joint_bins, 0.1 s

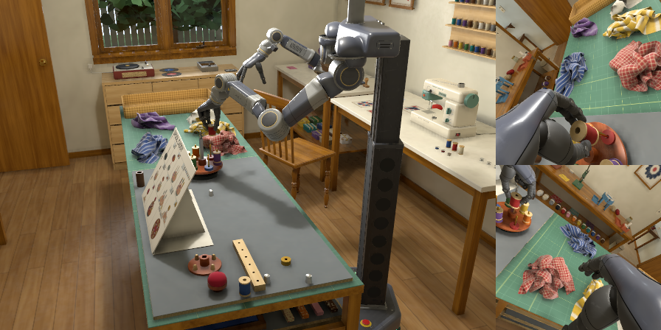R joints 85 68 -63 108 76 -84 -1, 440 -365 317, 0 0 -100, 97 26 0, 96, tips 15 -12 123, 21 106 124, 4 106 125, -13 107 122, -28 104 102. L joints 7 58 -54 71 42 -70 5, 590 -42 207, -1 1 -100, -76 65 1, 25, tips 15 -26 124, 24 -65 125, 6 -66 125, -10 -42 56, -22 -42 51. Torso joints 726. Base. Camera 300 1837 841, 7 -92 -39, -100 -7 -2

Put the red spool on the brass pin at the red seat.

128 128 128 128 128 128 128 255 128 128 128 128 128 128 128 128 128 128 128 128 128 128 128 127 129 128 126 128 129 128 26 128 128 128 128 128 128 128 128 128 128 128 128 128 128 128 128 128 128 128
